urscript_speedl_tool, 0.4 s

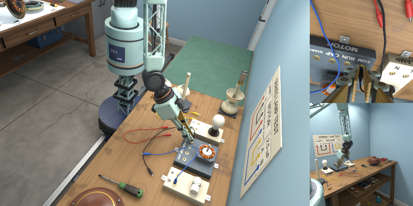R 236 768 665, 58 80 -15, 28 -3 96, 11. Base. Camera 840, 6 66 75, 100 -10 0

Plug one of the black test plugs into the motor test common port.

speedl(in_tool([0.015, -0.001, 0.019, 0.00, 0.00, 0.00]), a=5)
rq_move(255)
set_base([0.000, 0.000, 0.000])
